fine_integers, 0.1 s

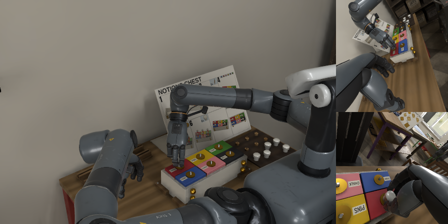R 553 4 119, 0 0 -100, -73 68 0, 21, tips 17 28 123, 25 66 125, 6 65 125, -13 40 63. L 438 261 209, 1 0 -100, -52 85 0, 66, tips 17 -6 124, 27 -88 125, 6 -88 125, -13 -40 67. Base. Camera -333 623 936, 73 -47 -50, -54 -84 0
55317,401,11920,-12549,28794,-59,2120,1669,2753,12343,2521,6580,12509,560,6466,12460,-1317,4006,6282,43836,26086,20887,-8505,30183,-44,6553,1664,-565,12377,2729,-8776,12504,560,-8760,12453,-1311,-4029,6652,0,0,0

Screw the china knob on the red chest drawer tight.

55287,344,11921,-7184,30581,-57,668,1768,3417,12219,2529,6173,12426,560,6214,12371,-1315,4005,6061,43825,26005,20913,-8504,30180,-27,6579,1682,-574,12376,2779,-8845,12500,560,-8759,12455,-1317,-4028,6663,3,0,0
